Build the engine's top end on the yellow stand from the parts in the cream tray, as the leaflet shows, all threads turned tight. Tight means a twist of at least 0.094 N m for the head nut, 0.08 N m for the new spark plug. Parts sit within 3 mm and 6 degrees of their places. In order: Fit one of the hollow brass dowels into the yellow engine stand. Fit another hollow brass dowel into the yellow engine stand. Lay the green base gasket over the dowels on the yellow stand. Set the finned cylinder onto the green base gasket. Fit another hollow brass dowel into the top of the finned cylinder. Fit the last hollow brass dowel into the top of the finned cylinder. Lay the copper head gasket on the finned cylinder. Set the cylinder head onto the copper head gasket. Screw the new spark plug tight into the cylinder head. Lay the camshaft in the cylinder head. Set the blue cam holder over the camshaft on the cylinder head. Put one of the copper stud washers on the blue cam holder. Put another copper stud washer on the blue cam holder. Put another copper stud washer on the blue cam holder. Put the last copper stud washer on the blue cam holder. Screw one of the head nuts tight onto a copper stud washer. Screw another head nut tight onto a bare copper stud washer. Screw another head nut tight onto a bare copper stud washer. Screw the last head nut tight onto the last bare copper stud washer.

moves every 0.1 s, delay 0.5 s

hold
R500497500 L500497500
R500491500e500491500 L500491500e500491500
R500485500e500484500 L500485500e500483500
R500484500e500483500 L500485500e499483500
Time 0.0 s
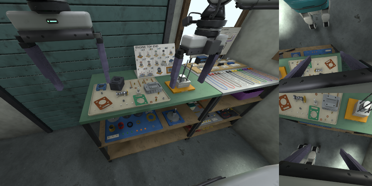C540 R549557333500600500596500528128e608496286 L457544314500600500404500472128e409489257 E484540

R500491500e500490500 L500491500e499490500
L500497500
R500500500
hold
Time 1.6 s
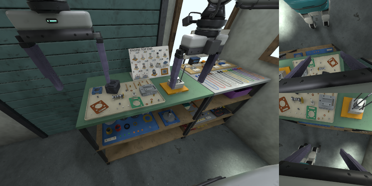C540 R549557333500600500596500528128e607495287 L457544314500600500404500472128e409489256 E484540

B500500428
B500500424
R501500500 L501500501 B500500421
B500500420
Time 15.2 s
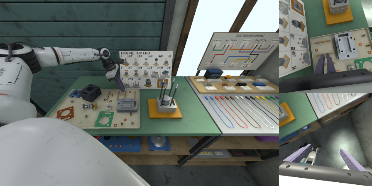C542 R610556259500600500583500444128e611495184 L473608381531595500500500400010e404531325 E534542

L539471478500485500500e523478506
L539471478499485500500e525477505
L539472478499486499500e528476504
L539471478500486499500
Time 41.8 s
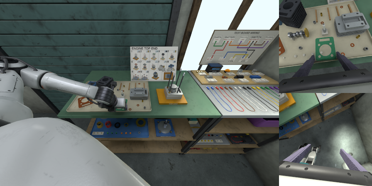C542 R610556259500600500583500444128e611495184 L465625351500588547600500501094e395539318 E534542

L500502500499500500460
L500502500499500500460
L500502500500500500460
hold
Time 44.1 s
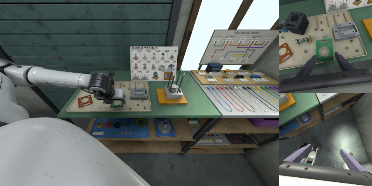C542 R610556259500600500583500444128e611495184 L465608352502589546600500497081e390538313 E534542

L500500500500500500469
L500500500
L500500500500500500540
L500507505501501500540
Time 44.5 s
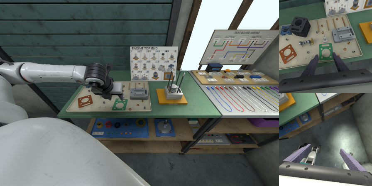C542 R610556259500600500583500444128e611495184 L465602351502589546600500497050e390537312 E534542

L501516512502503500540
L501524517503504500540
L501529519504505500540
L501528514503504500540
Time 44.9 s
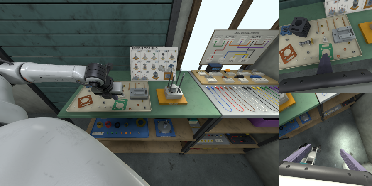C542 R610556259500600500583500444128e611495184 L465602352502589546600500497000e390537312 E534542

L501525507501501500540
L500516502500500500529
L500506500
hold
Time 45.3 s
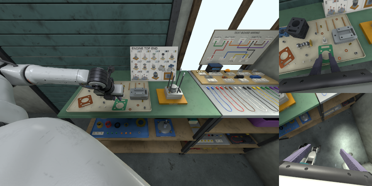C542 R610556259500600500583500444128e611495184 L466608356503587548600500494038e390538313 E534542

hold
hold
L500508500
L500516500500499499500
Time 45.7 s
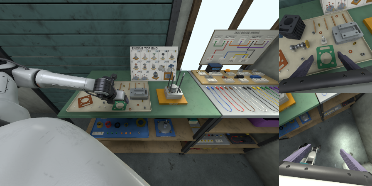C542 R610556259500600500583500444128e611495184 L466618360504586550600500490106e392539314 E534542

L500517500
L500512500
L500506500
L500502500
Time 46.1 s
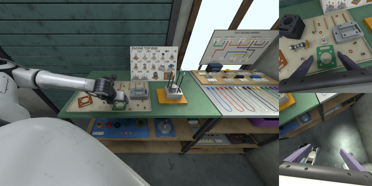C542 R610556259500600500583500444128e611495184 L466619360505586550600500490106e392539314 E534542

hold
L500502500500501500460
L500502500500501500460
L500502500500500500460
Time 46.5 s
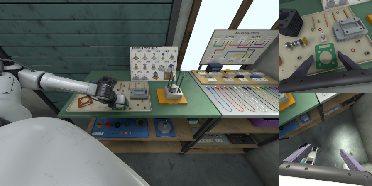C542 R610556259500600500583500444128e611495184 L466625360505586550600500491106e393540316 E534542

L500502500500500500460
L500502500500500500490
L499502499499500500490
L499502499499500500490
hold
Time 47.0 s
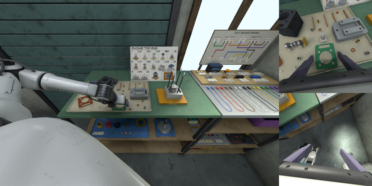C542 R610556259500600500583500444128e611495184 L466625360505586551600500490101e393540316 E534542

hold
hold
hold
hold
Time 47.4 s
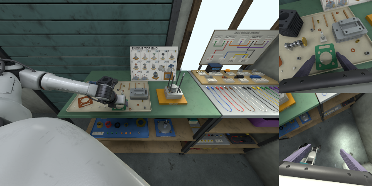C542 R610556259500600500583500444128e611495184 L466625360505586551600500491091e393540316 E534542

L499497500
L499492500
L500488500
L501485500
L500478500
L500472500
L500468500
L500467500
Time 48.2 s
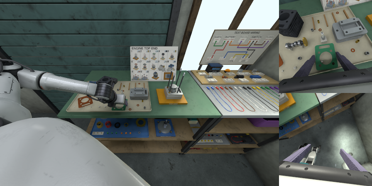C542 R610556259500600500583500444128e611495184 L466624360505586550600500491091e393540315 E534542

L500472500
L500480500
L500489500
hold
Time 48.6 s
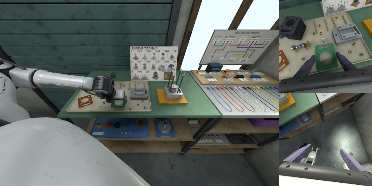C542 R610556259500600500583500444128e611495184 L466614360505586550600500491091e390539313 E534542

hold
hold
B504500500
B515500500
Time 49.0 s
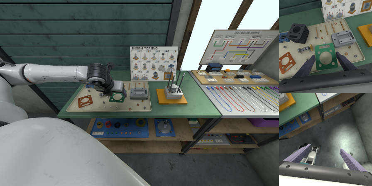C542 R610556259500600500583500444128e611495184 L466602360505586550600500491091e389538312 E534542

B531500500
B545500500
B553500500
B554500500
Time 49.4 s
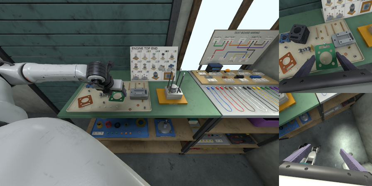C542 R610556259500600500583500444128e611495184 L466601360505586551600500491091e389538312 E534542

B548500500
B538500500
L499499499 B523500500
hold
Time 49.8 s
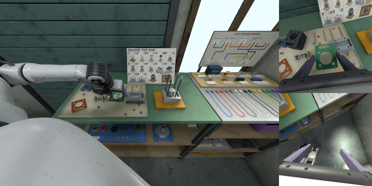C542 R610556259500600500583500444128e609495181 L466601360505586551600500491091e387538309 E534542

L498498498501500499500
hold
hold
hold
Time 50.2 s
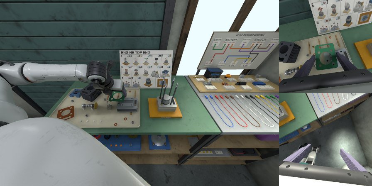C542 R610556259500600500583500444128e610495182 L466601360505586550600500491091e388538310 E534542

hold
hold
L503488500
L508479500500501500500
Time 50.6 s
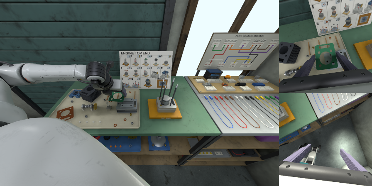C542 R610556259500600500583500444128e611495184 L466601360505586551600499491091e389538312 E534542

L518483498498507502500
L528491497496514503500
L536494497495518503500
L540492497495519503500
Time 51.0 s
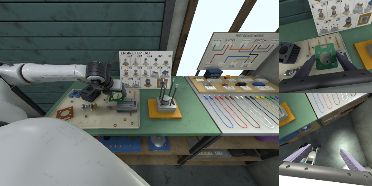C542 R610556259500600500583500444128e611495184 L466601360505586551600499491091e389538311 E534542

L537487496496519502500
L532481496496519502500
L527477497497519501500e514487508
L524475498497519500500
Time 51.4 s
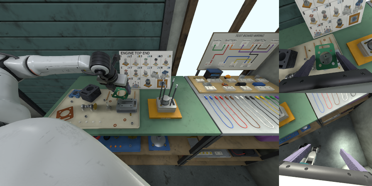C542 R610556259500600500583500444128e611495184 L475594359510588546597502477091e393536316 E534542

L523472497497519500500
L524470497498519500500
L525472497499519500500
L527475497499519499500
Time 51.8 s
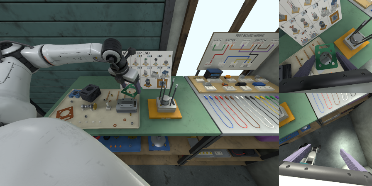C542 R610556259500600500583500444128e611495184 L491587358518591536586503449091e403531324 E534542

L529478497499519498500
L532482497500519498500
L535487497500519498500
L537490496501519497500e526493508
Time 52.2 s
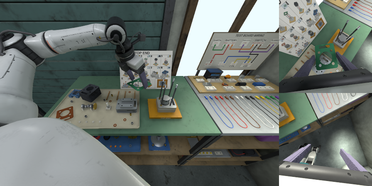C542 R610556259500600500583500444128e611495184 L501575356527593526568501426091e409526327 E534542

L539495496501518496500e525496507
L540498497501518495500e525500507
L538500497502519495500
L535501497502518495500
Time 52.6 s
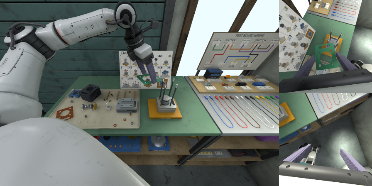C542 R610556259500600500583500444128e611495184 L515566355535592516543499410091e418522330 E534542

L526506497502512496500
L516511498501505498500
L508508500
hold
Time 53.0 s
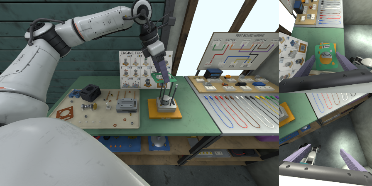C542 R610556259500600500583500444128e611495184 L532564353543590505516498401091e430520334 E534542

hold
L499500500500501500500
hold
L500500500500500500500
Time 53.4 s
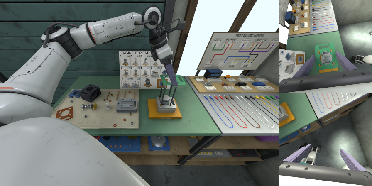C542 R610556259500600500583500444128e611495184 L542567352547588500501500400091e438523336 E534542

hold
hold
L500506500
L500512500
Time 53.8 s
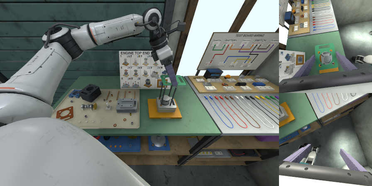C542 R610556259500600500583500444128e611495184 L542567353547588500500500400091e438523336 E534542

L500517500
L499521500500500499500
L499529500500500497500
L499537500500500496500
L500541500500500495500
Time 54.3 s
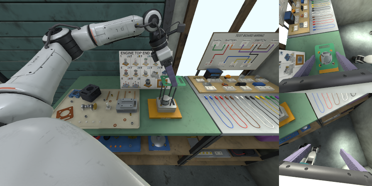C542 R610556259500600500583500444128e611495184 L542568352547588500500500400091e438523336 E534542

L500541500500500495500
L500539500500500496500e491515499
L499535500500500496500
L499526500
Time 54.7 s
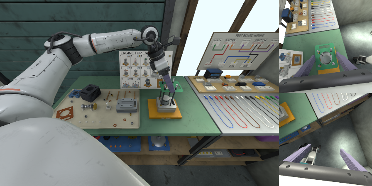C542 R610556259500600500583500444128e611495184 L542580352550587500500500400091e436528337 E534542

L498518500500500499500
L498512500
L499508500
L500505500
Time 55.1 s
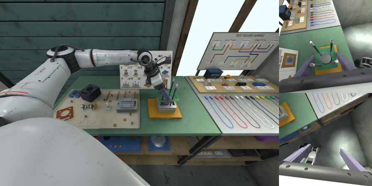C542 R610556259500600500583500444128e611495184 L542598352556583500500500400091e432537337 E534542

hold
hold
hold
hold
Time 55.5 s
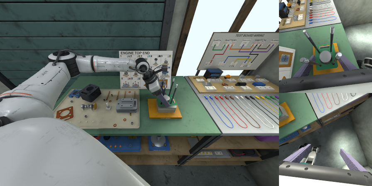C542 R610556259500600500583500444128e611495184 L541605352557582500500500400091e430541336 E534542

L501500500
L502500500
L502500500
L502500500
L502500500
L502500500
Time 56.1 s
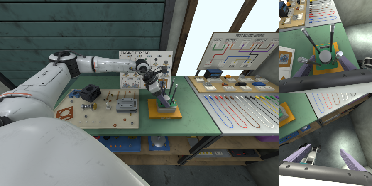C542 R610556259500600500583500444128e611495184 L541606352557582500500500400091e430541336 E534542

hold
hold
L501500500
L500500500
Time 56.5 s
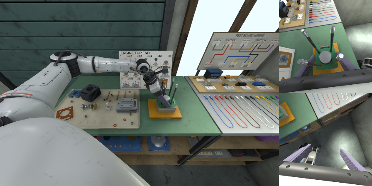C542 R610556259500600500583500444128e611495184 L542606353557582500500500400091e431541337 E534542

L500501500500500501500
L500503500500500503500
L501504500500500504500
L501504501500500504500
L501503500
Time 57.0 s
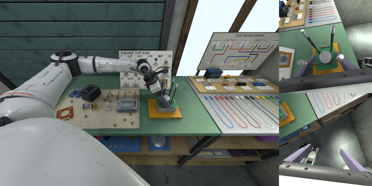C542 R610556259500600500583500444128e611495184 L542606352556583500500500400091e431541337 E534542

L501502500
hold
hold
hold
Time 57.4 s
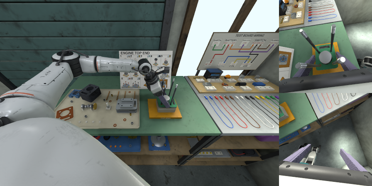C542 R610556259500600500583500444128e611495184 L542607352553585500500500400091e433541337 E534542

L500497500500500497500
L500493500500500494500
L500491500500500493500
L499492500500500493500
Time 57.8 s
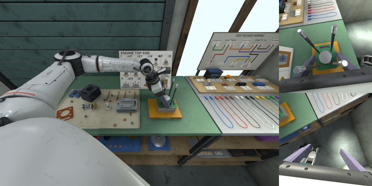C542 R610556259500600500583500444128e611495184 L542608353552586500500500400091e435541337 E534542

L498495500500500492500
L497499500500500492460
L498501500500500495460
L499500500500500498460
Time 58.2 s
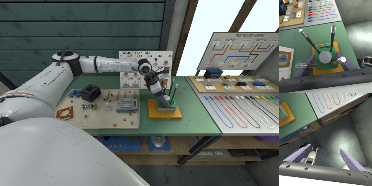C542 R610556259500600500583500444128e611495184 L542607353555583500500500400091e432541337 E534542

L500500500500500500460
L500500500500500500540
L500500500500500500540
hold
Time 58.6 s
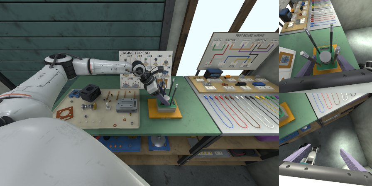C542 R610556259500600500583500444128e611495184 L541605352565576500500500400081e425543335 E534542

hold
hold
hold
hold
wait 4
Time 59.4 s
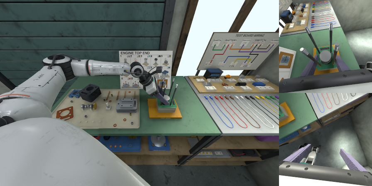C542 R610556259500600500583500444128e611495184 L541604352566575500500500400064e424544335 E534542

hold
L500488500
L500475500
L500464500
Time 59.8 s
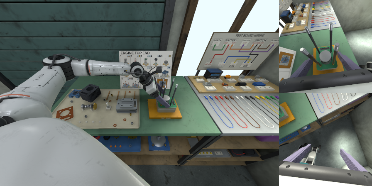C542 R610556259500600500583500444128e611495184 L541605352566575500500500400103e424544335 E534542

L501459500
L500457500
L500456500
L500456500
L498458501500500501522e501481499
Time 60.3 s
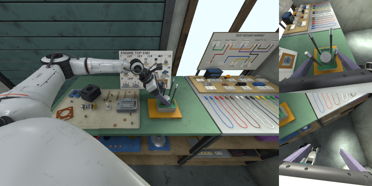C542 R610556259500600500583500444128e611495184 L541599353566575501500500400103e424542335 E534542

L485467503501501503500
L470480506502502505500
L457496509502503506500
L450508511502504508500
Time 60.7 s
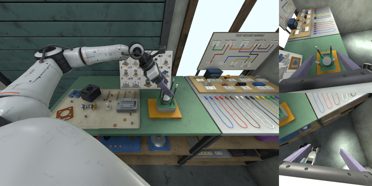C542 R610556259500600500583500444128e611495184 L541580353566575501500500400103e424536335 E534542

L447513512502504509500
L447514511502504509500
L447514511502504508500
L447514511502504509500
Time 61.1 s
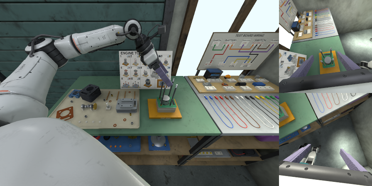C542 R610556259500600500583500444128e611495184 L534566354563578501499502400106e421530333 E534542

L446514511502504509500
L447513511502504509500
L447513511502504509500
L447513511502504509500
